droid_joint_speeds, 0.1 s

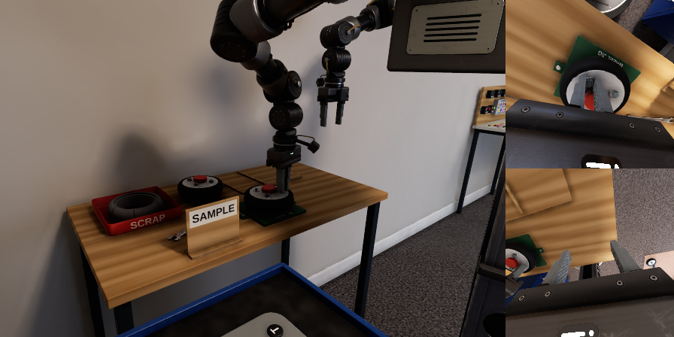R joints 95 44 -116 118 -68 -7 -3, 440 -300 1066, 0 0 -100, -26 -96 0, 70. L joints 76 -3 -121 85 -59 -12 -2, 429 18 916, 0 0 -100, 0 100 0, 15. Torso joints 945. Base. Camera -46 770 1255, 59 -75 -30, -79 -62 1

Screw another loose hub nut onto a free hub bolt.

[0.01, 0.00, 0.00, 0.00, 0.00, 0.01, 0.00, 0.36, -0.23, 0.11, 0.44, -0.10, -0.36, -0.21, 1.81, 0.75, -0.003, 0.000, 0.000, 0.00]
